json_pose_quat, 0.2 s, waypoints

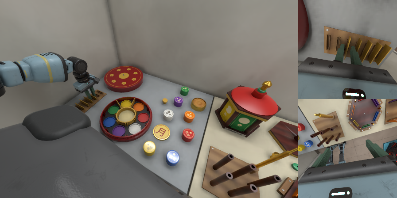R 389 -290 282, 1 1 -100, 0 -100 -1, 110. L 402 626 30, 0 0 -100, -100 -8 0, 20. Base. Head 34 46. Camera 168 45 540, 57 39 -72, 56 -83 0
{"right": {"position": [0.389, -0.290, 0.282], "rotation": [0.003, -1.000, 0.000, -0.004], "gripper": 0.110}, "left": {"position": [0.402, 0.626, 0.030], "rotation": [0.001, 0.735, -0.679, 0.001], "gripper": 0.020}, "base": [0.000, 0.000, 0.000], "head": [0.597, 0.804]}

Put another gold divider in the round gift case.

{"left": {"gripper": 0.000}, "head": [0.595, 0.803]}
